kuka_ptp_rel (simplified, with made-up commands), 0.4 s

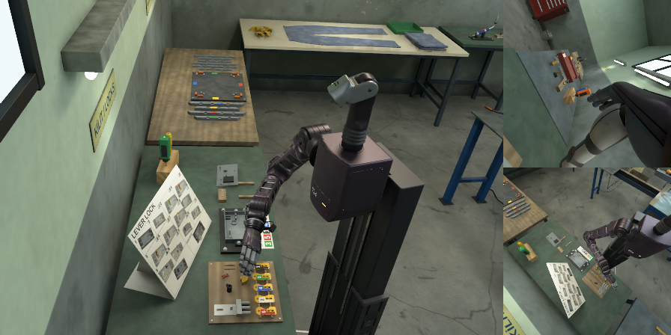R joints -3 41 -40 131 35 -32 -38, 342 -11 206, 55 27 -79, 10 92 39, 81, tips 13 -10 103, 18 89 104, 3 90 105, -11 90 102, -24 88 86. Torso joints 927. Base. Camera 721 871 1270, -32 -75 -58, -94 34 7

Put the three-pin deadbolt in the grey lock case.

PTP_REL {A1 -5.69, A2 -0.24, A3 3.64, A4 0.45, A5 4.29, A6 -3.81, A7 -2.95}
